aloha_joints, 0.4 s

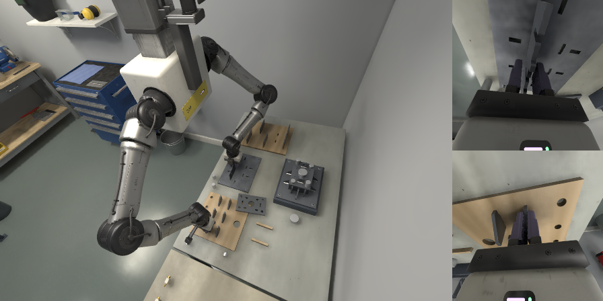R joints 28 68 -96 112 32 -48 -19, 211 -364 27, 0 0 -100, -100 1 0, 6. L joints 49 16 -119 109 36 -73 22, 210 22 46, 0 -1 -100, 100 0 0, 22. Torso joints 594. Base. Camera 556 -600 1022, -34 55 -76, 91 38 -13
[0.850, 0.282, -2.069, 1.898, 0.636, -1.273, 0.380, 0.23, 0.496, 1.181, -1.673, 1.954, 0.553, -0.835, -0.340, 0.06, 0.594, 0.000, 0.000, 0.000]

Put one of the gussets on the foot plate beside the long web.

[0.917, 0.325, -2.038, 2.037, 0.685, -1.350, 0.397, 0.23, 0.522, 1.253, -1.645, 2.107, 0.573, -0.927, -0.299, 0.00, 0.595, 0.000, 0.000, 0.000]
